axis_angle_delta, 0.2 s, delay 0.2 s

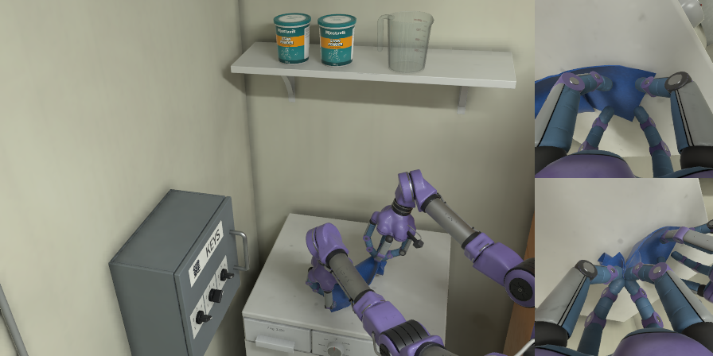R 785 -54 967, 19 24 -95, 68 66 30, 6, tips 0 -14 176, 12 2 175, 1 11 174, -8 -2 172. L 794 100 881, 18 -25 -95, -69 65 -30, 58, tips 0 38 179, 39 0 179, 0 -39 179, -39 0 179. Camera -308 838 2087, 77 -37 -51, -46 -88 -6

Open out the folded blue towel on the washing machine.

right position: -1.7 -0.7 -0.7; rotation: -0.04 0.98 0.21 3.6; gripper: 0.0; thumb: 0.0 1.0 -0.7; index: -1.7 -0.2 -1.1; middle: -0.1 -1.6 -1.0; ring: 1.3 0.2 -0.8
left position: 0.0 0.0 -0.1; rotation: -0.85 -0.50 -0.18 0.1; gripper: 6.1; thumb: 0.0 0.4 0.2; index: 0.0 0.0 0.0; middle: 0.0 0.0 0.0; ring: 0.0 0.0 0.0
